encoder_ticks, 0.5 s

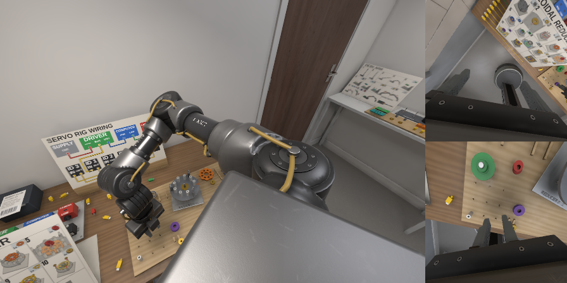R joints 82 25 -112 117 -71 -17 4, 400 -176 110, -1 0 -100, -7 -100 0, 26. L joints 132 40 -122 96 -84 30 139, 521 359 445, 0 0 -100, 0 -100 0, 110. Torso joints 851. Base. Head -60 42. Camera 92 -73 754, 37 -64 -67, -87 -50 0
2979,2333,779,3379,1243,1850,2097,26,3544,2501,656,3145,1098,2390,3633,110,851,0,0,2048,1366,2525

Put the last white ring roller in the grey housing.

2924,2186,796,3249,1238,1841,2260,26,3544,2501,657,3145,1098,2390,3633,110,851,0,0,2048,1366,2525
